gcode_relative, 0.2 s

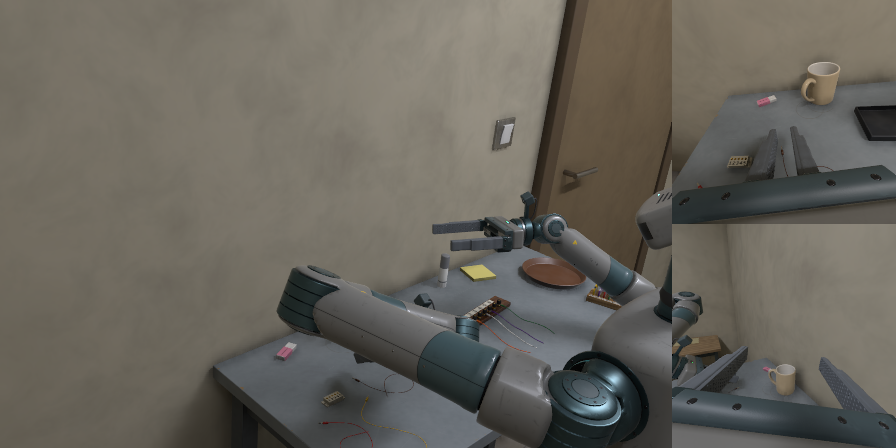R 655 -194 252, 53 85 -7, 83 -53 -14, 128. L 604 100 68, 83 10 -55, 11 -99 0, 24. Camera -280 1054 913, 67 -63 -39, -67 -74 7

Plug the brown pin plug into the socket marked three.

T2 G91 G1 X-0.3 Y5.4 Z-19.0 A0.0 B0.0 C2.1 S24.4
